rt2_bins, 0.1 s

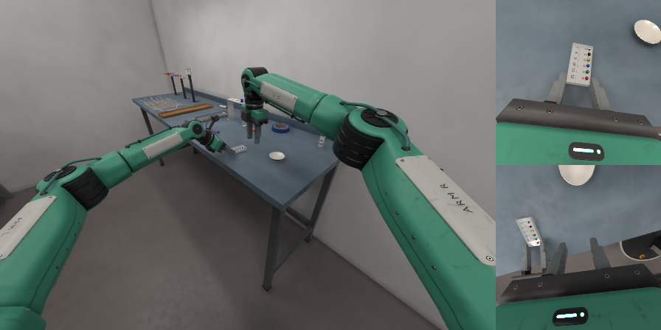R 748 12 985, 1 1 -100, -81 -58 -2, 40. L 836 122 881, 44 -62 -64, -81 -58 1, 39. Camera 145 5 1268, 82 4 -56, 5 -100 0

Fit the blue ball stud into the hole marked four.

0 128 128 128 128 128 128 163 133 132 128 128 128 128 182
